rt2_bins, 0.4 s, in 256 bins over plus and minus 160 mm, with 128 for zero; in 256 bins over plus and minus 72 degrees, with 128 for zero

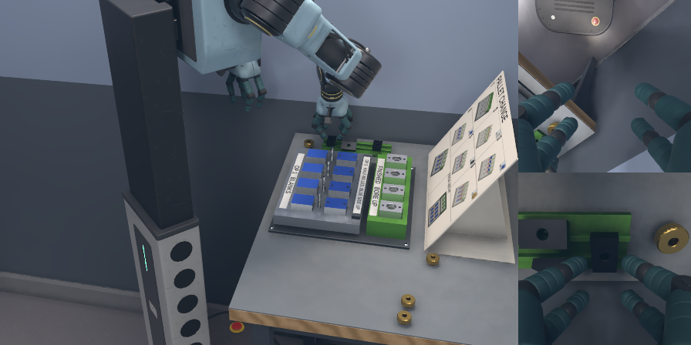R 449 62 2, 19 19 -96, -72 70 0, 29, tips 18 -23 131, 19 22 131, -19 23 131, -19 -23 131. L 242 183 104, 0 0 -100, -8 100 0, 52, tips 19 34 131, 19 -34 131, -19 -34 131, -19 34 131. Base. Camera -548 -1219 922, 42 72 -55, 85 -52 -3

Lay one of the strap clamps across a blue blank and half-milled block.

0 128 128 124 128 128 128 189 128 128 128 128 128 128 128 128 128 128 128 128 128 128 128 128 128 128 137 128 128 128 128 128 128 128 128 128 128 128 128 128 128 128
